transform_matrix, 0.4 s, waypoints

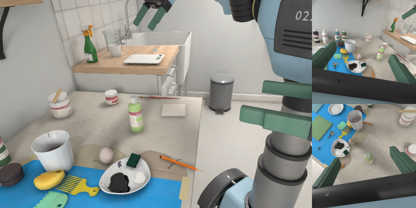R 330 -395 406, 68 -3 -73, -2 -100 2, 103. L 411 113 355, 37 -93 -7, -93 -36 -9, 110. Camera 675 268 506, -43 -77 -48, -85 52 -7
right matrix: 0.732 -0.024 0.681 0.330 -0.006 -1.000 -0.029 -0.395 0.682 0.018 -0.731 0.406; gripper: 0.103
left matrix: -0.054 -0.927 0.371 0.411 -0.097 -0.365 -0.926 0.113 0.994 -0.086 -0.070 0.355; gripper: 0.110

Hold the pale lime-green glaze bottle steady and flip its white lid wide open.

right matrix: 0.628 0.060 0.776 0.361 0.012 -0.998 0.067 -0.407 0.778 -0.033 -0.627 0.368; gripper: 0.090
